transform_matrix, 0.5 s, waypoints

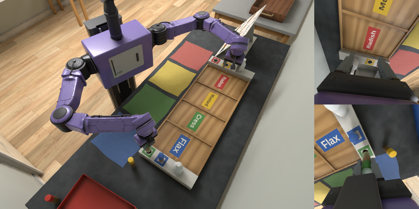R 543 -148 956, 0 -1 -100, 9 -100 1, 27. L 425 530 982, -11 23 -97, -90 -43 0, 68. Base. Camera 864 -283 1800, -47 30 -83, 56 83 -3
right matrix: 0.996 0.094 0.002 0.543 0.094 -0.996 -0.008 -0.148 0.001 0.008 -1.000 0.956; gripper: 0.027
left matrix: 0.411 -0.905 -0.111 0.425 -0.874 -0.426 0.233 0.530 -0.258 0.001 -0.966 0.982; gripper: 0.068
base: 0.000 0.000 0.000

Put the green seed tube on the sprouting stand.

right matrix: 0.996 0.093 -0.002 0.538 0.093 -0.996 -0.006 -0.144 -0.002 0.006 -1.000 0.939; gripper: 0.000
left matrix: 0.411 -0.905 -0.111 0.425 -0.874 -0.426 0.234 0.530 -0.259 0.000 -0.966 0.982
